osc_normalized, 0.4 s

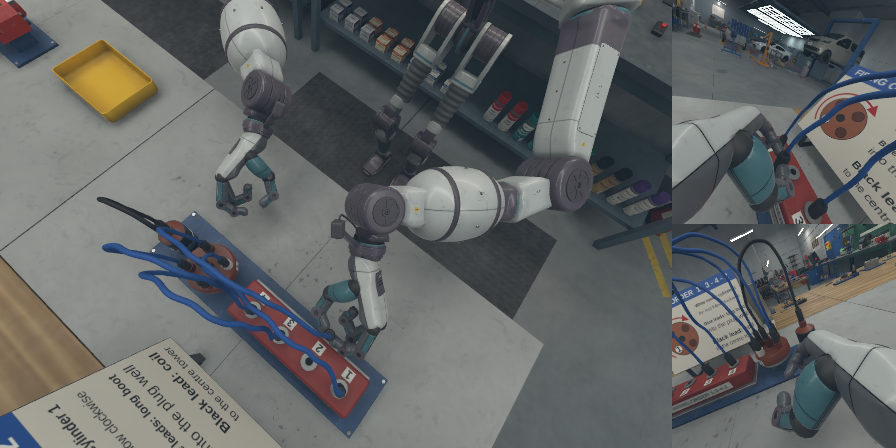R 882 -32 78, 34 73 -59, 90 -43 0, 13, tips 24 34 133, 26 82 135, 9 54 93. L 983 262 132, 78 -15 -60, -18 -98 1, 5, tips 24 -40 133, 27 -75 135, 9 -56 78. Base. Camera 994 231 719, -31 -16 -94, -64 77 8

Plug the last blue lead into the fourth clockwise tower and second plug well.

[-0.024, 0.019, -0.091, 0.002, 0.006, 0.162, 0.77, 0.000, 0.000, 0.000, 0.000, 0.000, 0.000, 0.000, 0.000, 0.000, 0.045, 0.024, 0.019, 0.006, -0.008, 0.173, 1.00, -0.002, 0.012, 0.006, -0.001, -0.007, 0.007, 0.000, 0.000, 0.000, 0.000, 0.000, 0.000]
